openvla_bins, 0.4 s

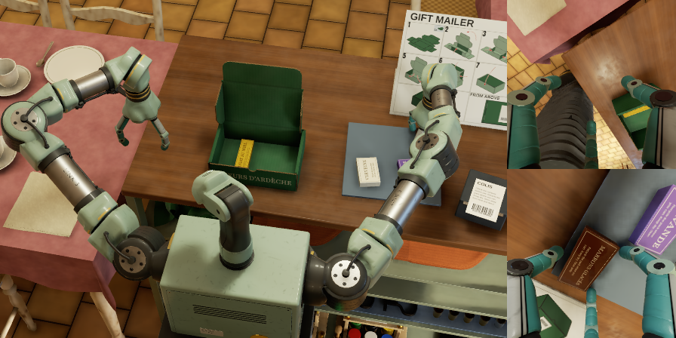R 471 -79 1974, 2 61 79, -100 -5 7, 93, tips 0 -55 146, 47 27 147, -47 27 147. L -271 -88 1828, 3 61 79, 17 -78 60, 99, tips 0 58 147, 50 -29 147, -50 -29 147. Base. Camera 1555, -3 -61 -79

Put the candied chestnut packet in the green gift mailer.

128 131 132 128 128 128 168 128 128 128 128 128 128 128 128 128 128 128 128 128 128 128 179 128 128 128 128 128 128 128 128 128 128 128 128
